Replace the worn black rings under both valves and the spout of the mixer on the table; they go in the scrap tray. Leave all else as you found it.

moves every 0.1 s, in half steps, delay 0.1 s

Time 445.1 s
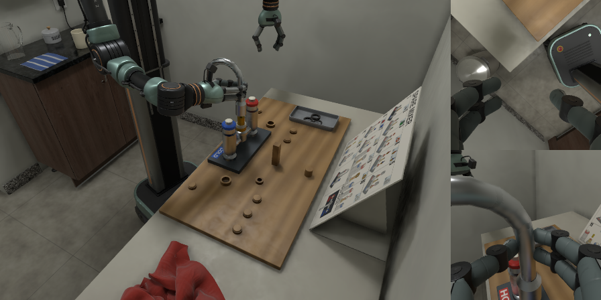C539 R504617463576520562563501422012t500485644i512515645m488514645e406598485 L537626564500600501403500474052t500535646i512466647m488466647e516571640

R498524502
R498522500
R496522501
R496520501
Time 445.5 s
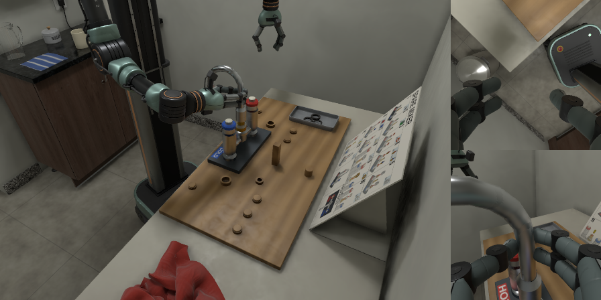C539 R504622463576520562563502422012t500485644i512515645m488514645e406598485 L537626564500600501403500474052t500535646i512466647m488466647e516571640

R496522501
R498522500
R496524501
R496534501
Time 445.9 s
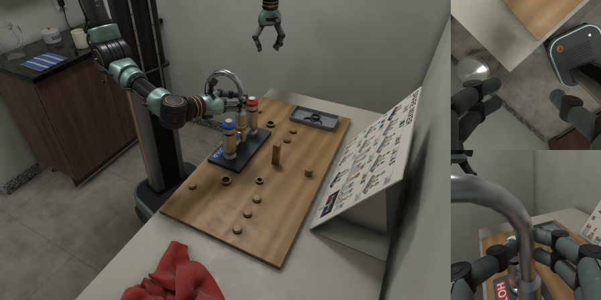C539 R504625463576519562563500422012t500485644i512515645m488514645e408598484 L536626564500600500403500474052t500535646i512466647m488466647e516571640

R496538499t500533479i500472486m500472486
hold
hold
hold
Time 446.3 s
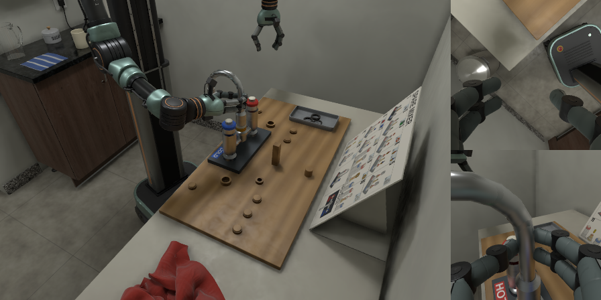C539 R504625463576518562563500423012t500485644i512515645m488514645e408597484 L536626564500600500403500474052t500535646i512466647m488466647e515571640

R505502495500500502500
L503500495
hold
hold
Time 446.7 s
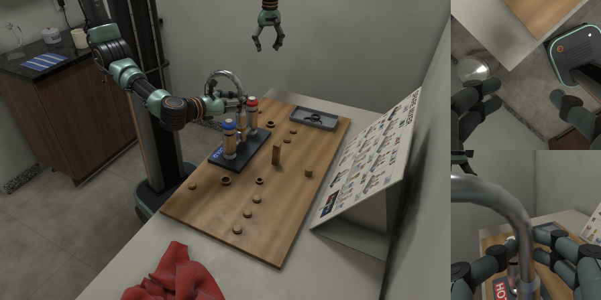C539 R504625463576518563564500423012t500484644i512514645m488513645e408598484 L536626564500600500403500474052t500535646i512466647m488466647e515571640

hold
R502502498
R500502498
R500500500
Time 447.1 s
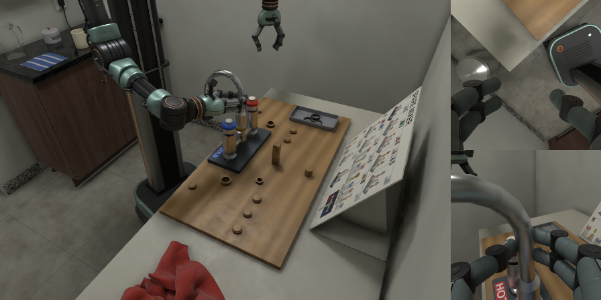C539 R504625463576518563564500423012t500484644i512514645m488513645e408598484 L536626564500600500403500474052t500535646i512466647m488466647e516571640

R498500500
R496498501
hold
R498494500
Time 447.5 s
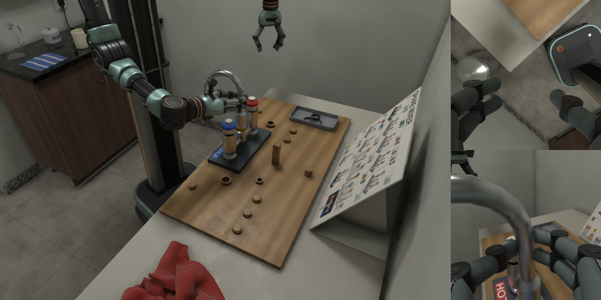C539 R504625463576518562563500423012t500484644i512514646m488514645e407598484 L537626564500600501403500474052t500535646i512466647m488466647e516571640

R498492500
hold
R498492500
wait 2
R496492499t500522489i500483493m500483493
Rt500504499i500497499m500497499
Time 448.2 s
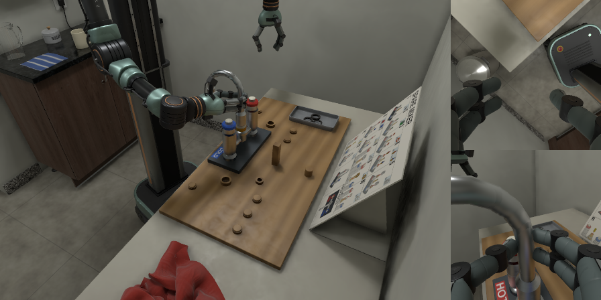C539 R504624463576519562563500423013t500484644i512514646m488514646e407598485 L537626564500600501403500474052t500535646i512466647m488466647e516571640

R494492499t500499500i500501500m500501500
R493494497t500498500i500502500m500502500
Rt500497500i500503500m500503500
R491502497500500500500t500494500i500508500m500508500
R484502491t500487500i500514500m500514500
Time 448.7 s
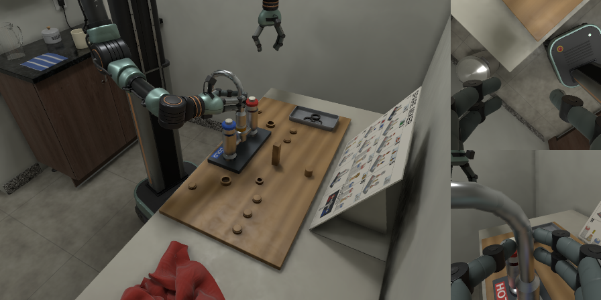C539 R504623463576518562563500423018t500481644i512516646m488516646e407598484 L537626564500600500403500474052t500535646i512466647m488466647e516571640

R475498482t500489501
R461488472m500509501
R449476462t500497501
R435464450
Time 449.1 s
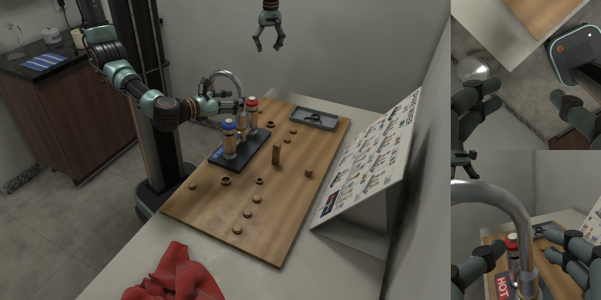C539 R499623459576518562563500423042t500470645i512529646m488529646e403598482 L537626564500600501403500474052t500535646i512466647m488466647e516571640

R430458447t500499500m500501500
R437462452
R453472465
R475484482
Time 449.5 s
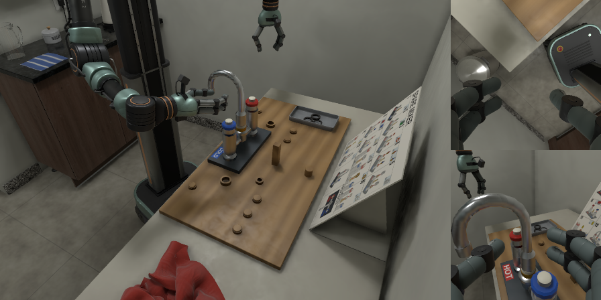C539 R485614447576518562563500422045t500468645i512530646m488531647e391595473 L536626564500600501403500474052t500535646i512466647m488466647e516571640

hold
hold
hold
hold
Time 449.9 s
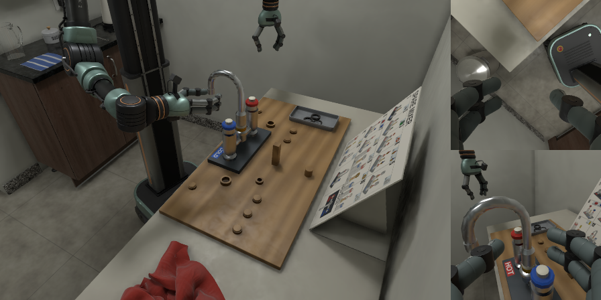C539 R483613446576518562563500423045t500468645i512530646m488531647e390595472 L537626564500600501403500474052t500535646i512466647m488466647e516571640

hold
hold
hold
hold
hold
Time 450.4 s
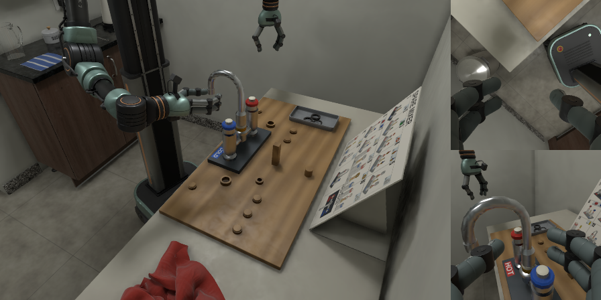C539 R483613446576518562563500423045t500468645i512530646m488531647e390595472 L537626564500600501403500474052t500535646i512466647m488466647e516571640

hold
hold
hold
hold
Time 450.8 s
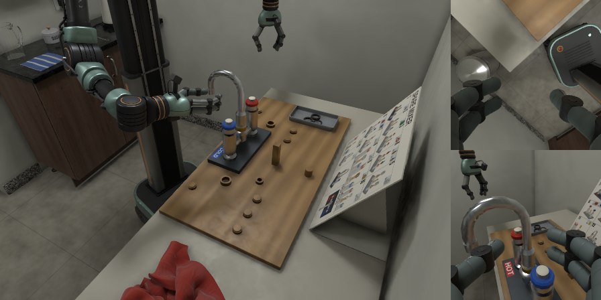C539 R483613446576518562563500423045t500468645i512530646m488531647e390595472 L537626564500600501403500474052t500535646i512466647m488466647e516571640

hold
hold
hold
hold
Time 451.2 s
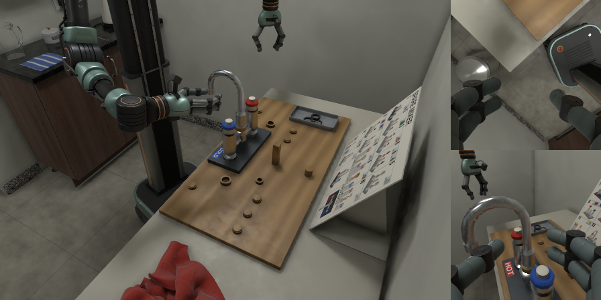C539 R483613446576518562563500423045t500468645i512530646m488531647e390595472 L537626564500600501403500474052t500535646i512466647m488466647e516571640

done
